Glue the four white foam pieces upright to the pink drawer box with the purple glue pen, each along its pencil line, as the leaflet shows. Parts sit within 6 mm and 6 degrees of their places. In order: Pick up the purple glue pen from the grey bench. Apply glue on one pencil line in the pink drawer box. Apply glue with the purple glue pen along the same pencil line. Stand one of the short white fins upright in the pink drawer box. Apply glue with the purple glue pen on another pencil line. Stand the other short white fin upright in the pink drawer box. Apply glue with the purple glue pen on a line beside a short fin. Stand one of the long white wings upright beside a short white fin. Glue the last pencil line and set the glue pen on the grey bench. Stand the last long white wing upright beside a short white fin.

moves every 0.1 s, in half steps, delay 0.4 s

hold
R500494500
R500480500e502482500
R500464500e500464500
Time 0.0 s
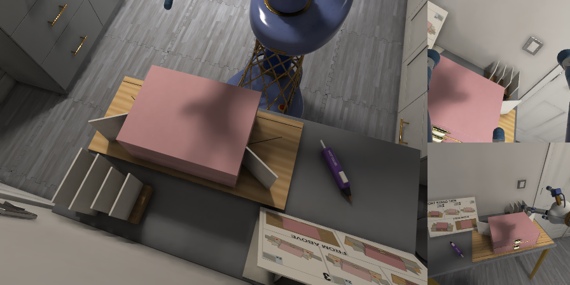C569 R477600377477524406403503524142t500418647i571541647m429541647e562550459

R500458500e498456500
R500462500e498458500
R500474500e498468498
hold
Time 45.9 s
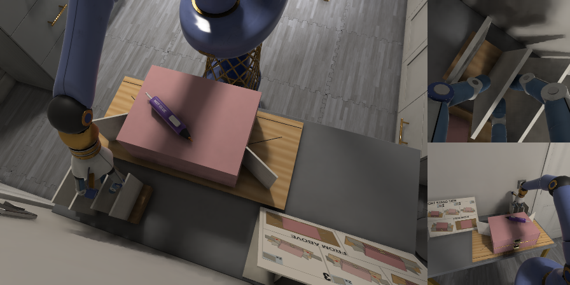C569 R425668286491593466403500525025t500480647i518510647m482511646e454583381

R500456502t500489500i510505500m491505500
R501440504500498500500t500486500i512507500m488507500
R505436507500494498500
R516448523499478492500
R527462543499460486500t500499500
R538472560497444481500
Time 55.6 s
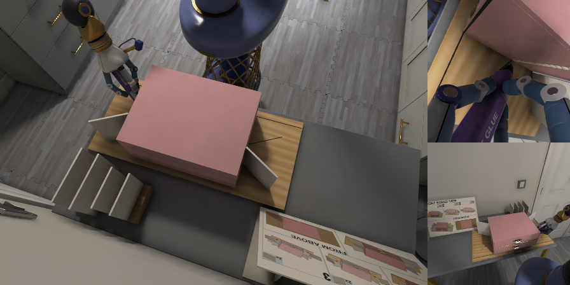C569 R430679366531588465466476409021t500488647i512508642m476518647e425578454

R500468500
R500468500
R500468500
R500470500
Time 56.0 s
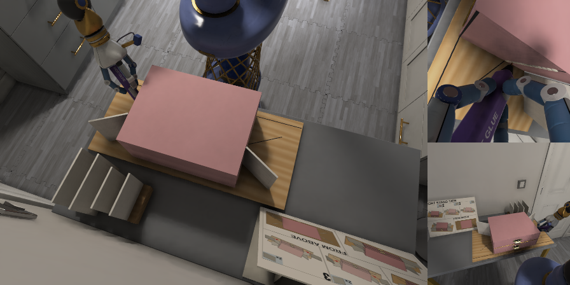C569 R431673366531588465466476409021t500488647i512508642m476518647e428574455

R500468500
R500468500
R500468500
R500468500
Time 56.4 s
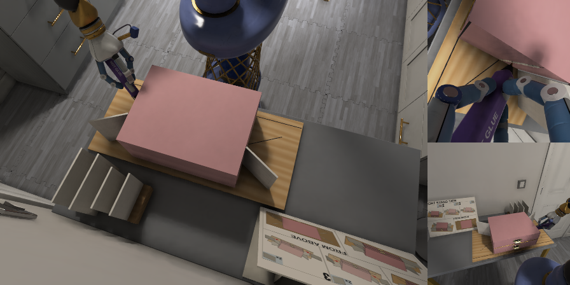C569 R431667366531588465466476409021t500488647i511508642m476518647e431571456

R500468500
R500470498e507494507
R500472498
R500474500
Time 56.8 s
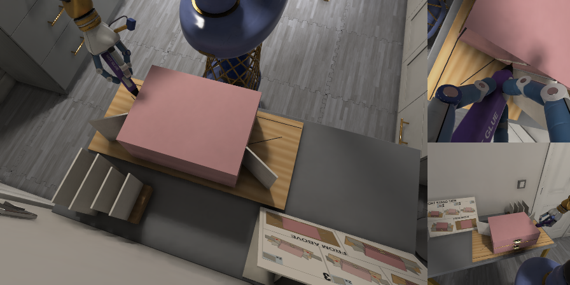C569 R431660366531588465465476409021t500488647i511508642m476518647e434568458

R502484500
hold
hold
hold
